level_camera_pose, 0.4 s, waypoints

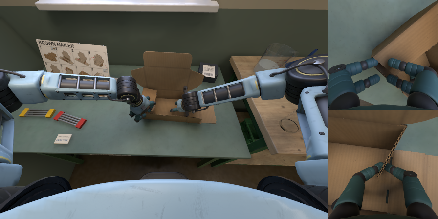R 105 562 379, 0 88 48, 100 -2 4, 0, tips 21 -4 130, 19 8 130, -19 67 129, -19 -66 125. L -96 509 313, 12 97 20, 67 -23 71, 15, tips 19 15 109, 19 -17 112, -19 -14 109, -19 14 109. Base. Head 0 57. Camera 582, 0 84 54, 100 0 0
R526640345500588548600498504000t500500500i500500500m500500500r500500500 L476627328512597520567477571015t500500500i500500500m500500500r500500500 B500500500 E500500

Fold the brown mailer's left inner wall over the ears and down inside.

R526643344497588547600500505000t497524484i500462469m500496501r500499500 L476630328512598517567479571011t500507503i500508489m500495500r500505500
